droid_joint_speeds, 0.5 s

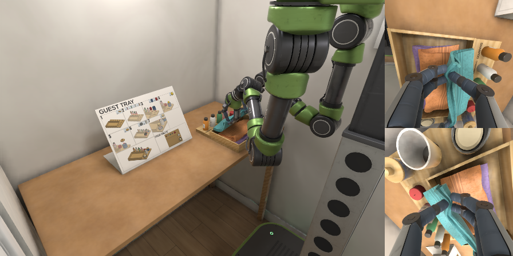R joints -1 -8 127 -13 -73 -162, 484 -240 108, 14 0 -99, -94 31 -14, 1, tips 0 -9 141, 12 10 145, -12 9 145. L joints -45 7 112 -32 -81 -141, 467 -62 110, 14 0 -99, 99 0 14, 0, tips 0 8 142, 12 -10 145, -12 -9 145. Torso joints 638. Base. Camera -171 807 677, 63 -60 -50, -69 -72 -2

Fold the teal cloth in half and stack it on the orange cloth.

[0.01, -0.23, 0.05, -0.01, 0.22, 0.05, 1.00, 0.000, 0.000, 0.000, 0.000, 0.000, 0.000, 0.000, 0.000, 0.000, -0.10, -0.13, 0.01, -0.11, 0.09, 0.15, 1.00, 0.000, 0.000, 0.000, 0.000, 0.000, 0.000, 0.000, 0.000, 0.000, 0.000, 0.000, 0.000, 0.000]
